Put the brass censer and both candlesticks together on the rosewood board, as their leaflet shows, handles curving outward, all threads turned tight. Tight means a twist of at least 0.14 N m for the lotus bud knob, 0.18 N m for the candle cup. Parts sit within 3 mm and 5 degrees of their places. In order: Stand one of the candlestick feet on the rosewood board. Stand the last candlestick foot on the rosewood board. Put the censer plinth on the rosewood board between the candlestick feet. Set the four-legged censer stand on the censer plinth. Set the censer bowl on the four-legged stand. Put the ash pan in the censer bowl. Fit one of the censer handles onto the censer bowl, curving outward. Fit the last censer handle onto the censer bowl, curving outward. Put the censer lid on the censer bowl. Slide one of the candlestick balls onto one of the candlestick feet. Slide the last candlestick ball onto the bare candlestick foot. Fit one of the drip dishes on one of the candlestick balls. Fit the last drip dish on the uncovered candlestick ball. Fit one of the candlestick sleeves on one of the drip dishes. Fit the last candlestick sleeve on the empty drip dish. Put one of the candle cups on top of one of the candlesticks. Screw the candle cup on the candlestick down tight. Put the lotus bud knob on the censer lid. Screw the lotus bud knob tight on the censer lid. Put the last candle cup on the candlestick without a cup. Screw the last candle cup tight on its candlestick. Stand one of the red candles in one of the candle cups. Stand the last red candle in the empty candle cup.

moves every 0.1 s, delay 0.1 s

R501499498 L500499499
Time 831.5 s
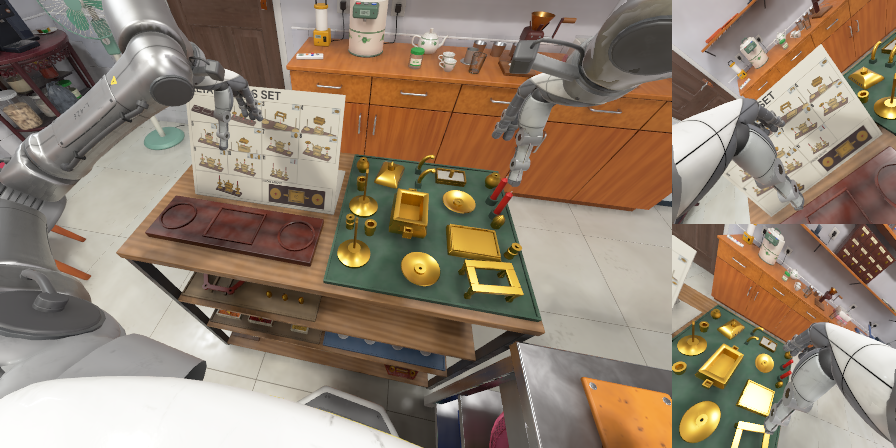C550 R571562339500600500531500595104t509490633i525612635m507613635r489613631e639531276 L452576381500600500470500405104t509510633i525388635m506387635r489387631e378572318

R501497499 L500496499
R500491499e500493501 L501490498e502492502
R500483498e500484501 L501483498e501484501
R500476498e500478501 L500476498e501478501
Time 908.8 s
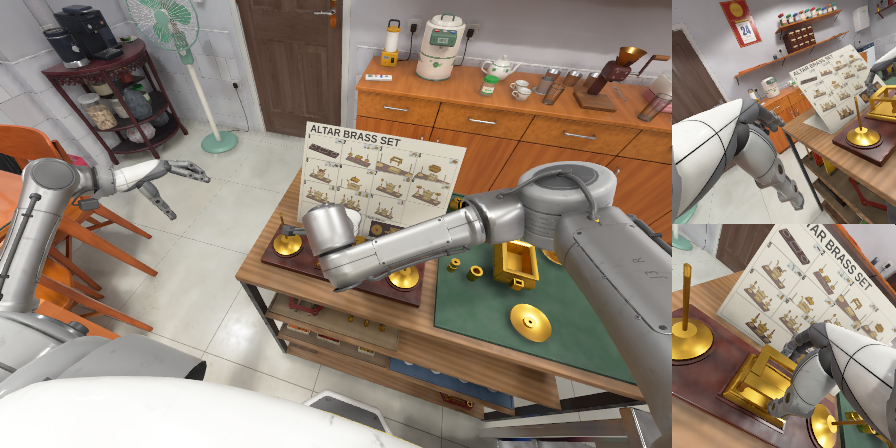C550 R507637348504600501531498595068t512508634i525593635m507593635r489546560e584567313 L410617370544589512445538426104t509510633i525388635m506387635r489387631e373609263

R501504499t500525497
R500503499t500525497
R500502499t500525497
Rt500525497
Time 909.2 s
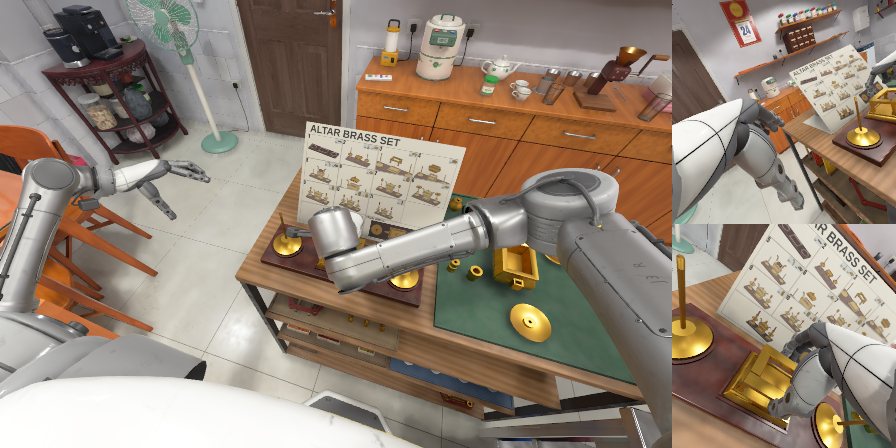C550 R507640348502600501531499595068t512508634i525593635m507593635r489546560e585569312 L410617370544589512445537426104t509510633i525388635m506387635r489387631e373609263

Rt500525497
Rt500525497
Rt499525497
Rt499525497
Rt499525497
R500499499t499519499i500491500m500491499
Rt500506500i500497500m500497500
Rt500499500i500501500m500501500
R501499498
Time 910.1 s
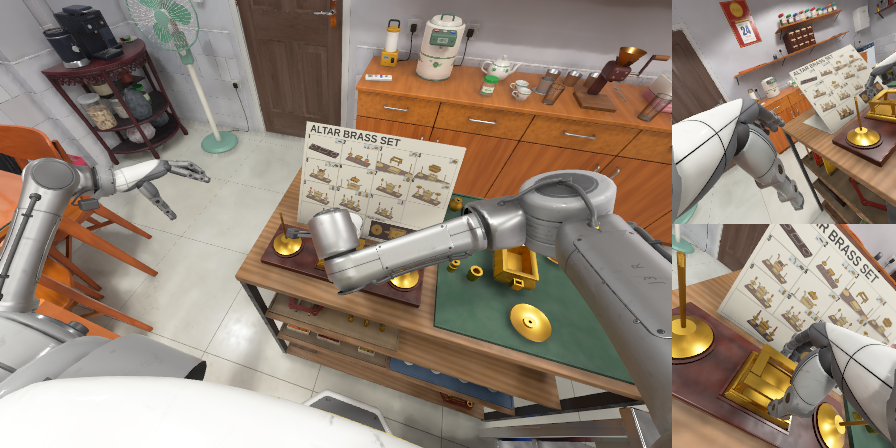C550 R507641348502600501531498595071t511507634i526593635m507594636r489546560e585570312 L410617370544589512445537426104t509510633i525388635m506387635r489387631e373609264

Ri500501500m500501500
Rt500499500i500501500m500501500
Rt500497500i500503500m500503500
Rt499493500i500507500m500507500r500499503
Rt499495500i500506500m500506500r500499506
Rt500498500i500503500m500503500r500499506
R500498499r500499506
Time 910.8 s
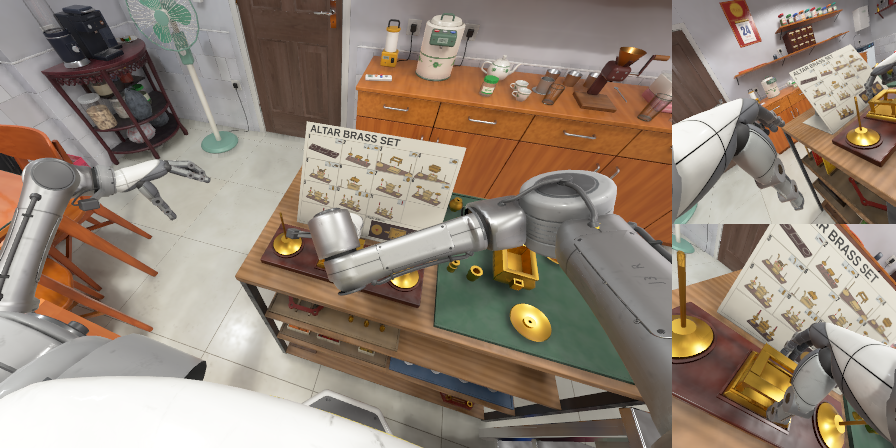C550 R507641348502600501531498595084t510501634i526601635m507601636r489545563e585570312 L410617370544589512445537426104t509510633i525388635m506387635r489387631e373609264

R500492499r500499505
R501485499r500498504
R501482498r500499502e500487503
R501483498
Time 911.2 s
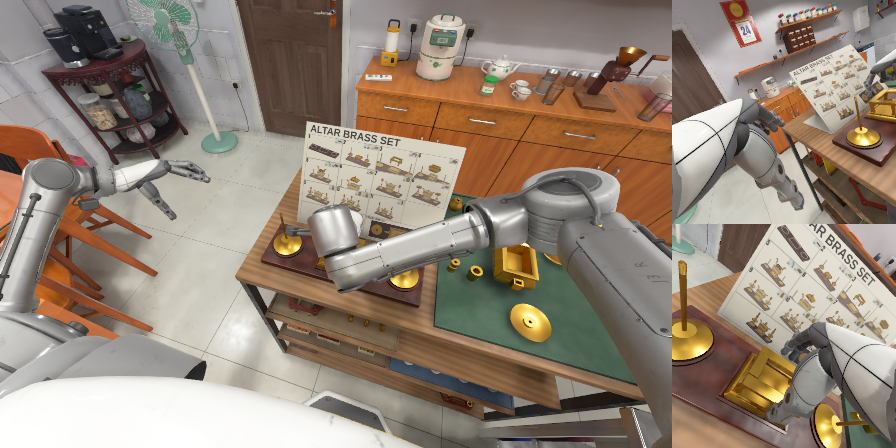C550 R507638348502600501531498595084t510501634i526601635m507601636r489544570e585568313 L410617370544589512445538426104t509510633i525388635m506387635r489387631e373609264

R500487499
R501493499
R501497499
hold
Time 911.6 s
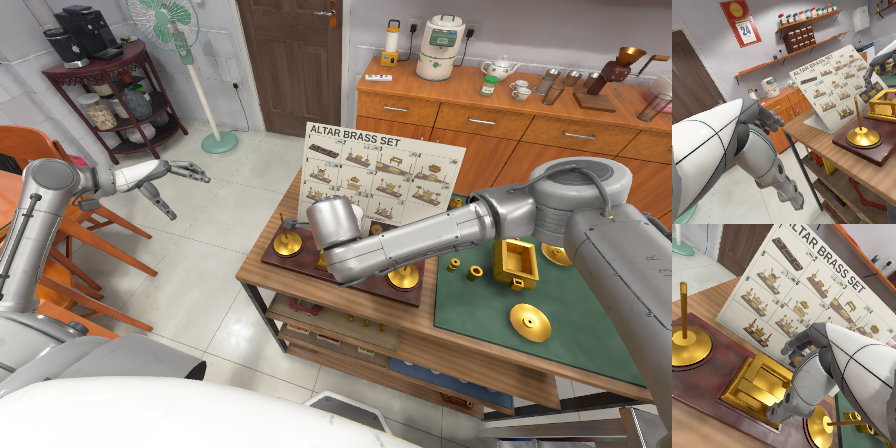C550 R507633348502600501531498595084t510501634i526601635m507601636r489543571e586565313 L410617370544589512445538426104t509510633i525388635m506387635r489387631e373610264

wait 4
Rt500498501i500503501m500502500r500499506
Rt499493501i499506501m500505500r499502528
Rt499491500i499507501m500509500r499523552
Rt499492499i499508499m500509500r499562552
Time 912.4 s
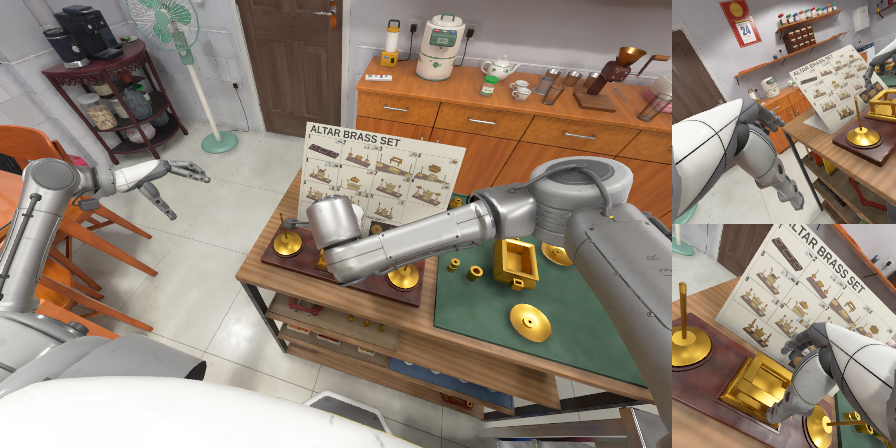C550 R507633348502600501531498595090t510498634i526605636m507603636r489541581e586565313 L410617370544589512445537426104t509510633i525388635m506387635r489387631e373610264

Rr501561531
Rr501545507
Rr501519498
hold
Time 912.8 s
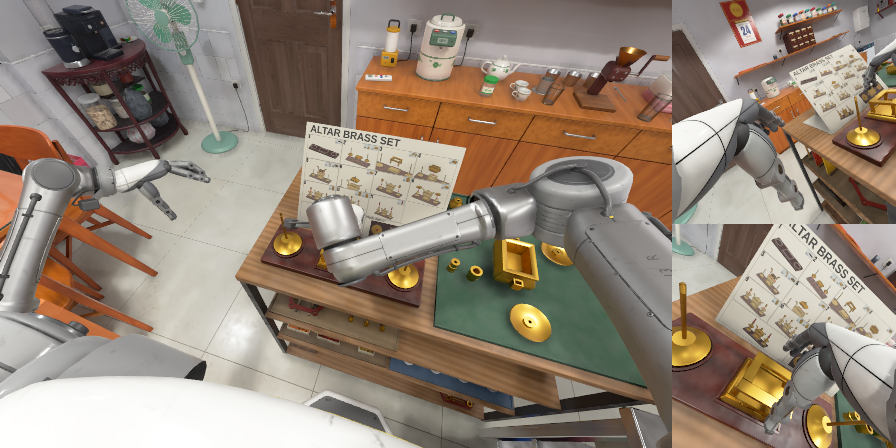C550 R507633348502600501531498595104t509490633i525612635m507612636r489605633e586565313 L410617370544589512445537426104t509510633i525388635m506387635r489387631e373610264

R501493499i500499500r500503499
R501482499
R506469498500498500500
R514459497500495500500e519471499
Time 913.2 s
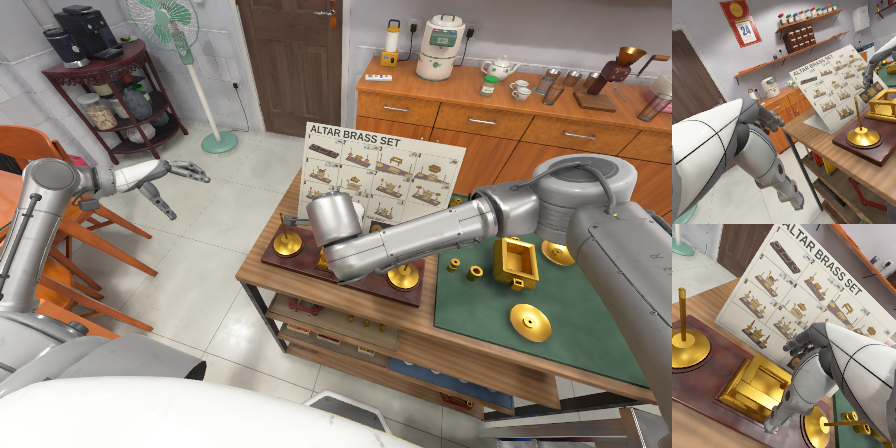C550 R507629348502600501531498595104t509490633i525611635m507612636r489613631e586563313 L410617370544589512445537426104t509510633i525388635m506387635r489387631e373610263

R527460496500490500500
R539470496499485500500
R547482496499482500500
R550492495498481500500e558486469
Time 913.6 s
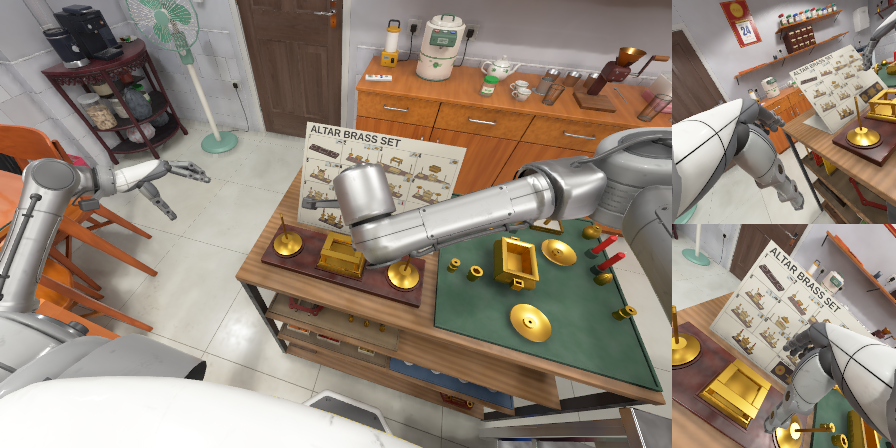C550 R518614347502600501518498598104t509490633i525612635m507612636r489613631e601551310 L410617370544589512445538426104t509510633i525388635m506387635r489387631e373610264

R550498495499481500500e556487465
R549499495499481500500
R549500495499481500500
R549499495499482501500
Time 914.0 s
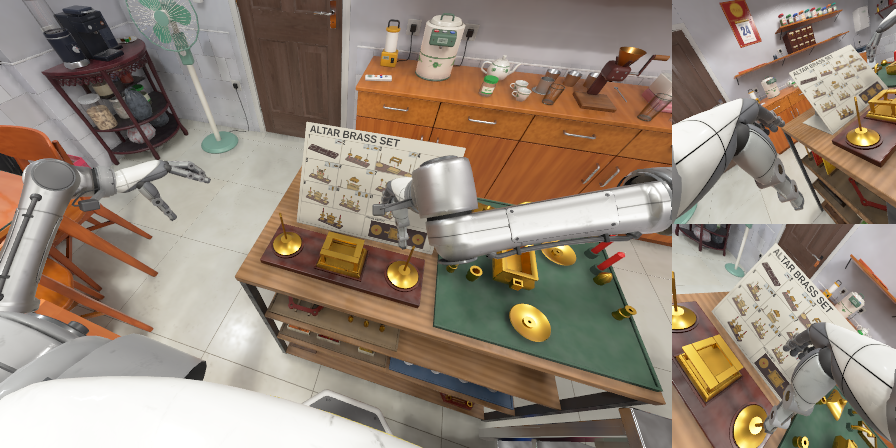C550 R538613345502600500490500599104t509490633i525612635m507612636r489613631e625546295 L410617370544589512445538426104t509510633i525388635m506387635r489387631e373610264

R550500495499482501500e539483454
R550500495498481500500
R549499496499481500500
R549500496499482500500
